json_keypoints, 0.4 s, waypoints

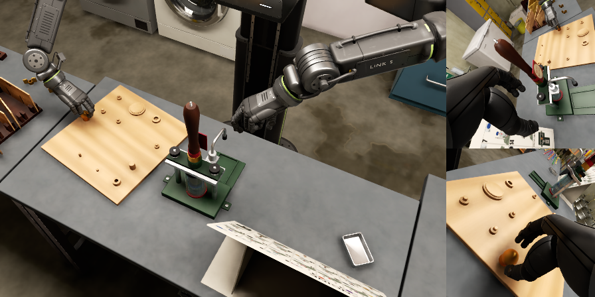R 417 -404 53, 0 0 -100, 0 100 0, 37, tips 13 14 105, 20 64 105, 5 64 105, -8 34 56, -18 33 50. L 439 168 322, 0 -1 -100, -50 87 -1, 50, tips 12 -8 104, 20 -70 106, 5 -71 105, -8 -34 56, -18 -33 50. Base. Camera 964 340 985, -53 -25 -81, -45 89 2
{"right": {"points": [416.9, -404.1, 172.8, 416.6, -432.7, 52.7, 416.9, -375.2, 52.8], "thumb": [12.9, 14.2, 104.8], "index": [19.8, 64.2, 105.1], "middle": [5.3, 64.4, 105.0], "ring": [-8.0, 34.2, 55.8], "little": [-17.9, 32.8, 50.3]}, "left": {"points": [438.3, 169.0, 441.7, 421.3, 198.6, 321.4, 456.0, 138.1, 321.9], "thumb": [12.5, -8.2, 104.5], "index": [20.4, -70.4, 105.7], "middle": [4.9, -70.6, 105.4], "ring": [-7.9, -33.6, 55.6], "little": [-17.6, -32.8, 49.8]}, "base": [0.0, 0.0, 0.000]}

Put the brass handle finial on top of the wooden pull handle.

{"right": {"points": [416.8, -404.1, 158.2, 416.7, -432.8, 38.2, 416.7, -375.5, 38.2], "thumb": [13.0, 14.0, 104.8], "index": [19.9, 63.9, 105.1], "middle": [5.2, 64.6, 105.1], "ring": [-8.0, 34.2, 55.9], "little": [-17.7, 32.8, 50.5]}, "left": {"points": [438.7, 168.9, 441.6, 421.6, 198.3, 321.4, 456.2, 137.9, 321.8], "thumb": [12.6, -8.1, 104.4], "index": [20.3, -69.8, 105.7], "middle": [4.9, -70.8, 105.5], "ring": [-8.0, -33.6, 55.7], "little": [-17.4, -32.4, 49.5]}}
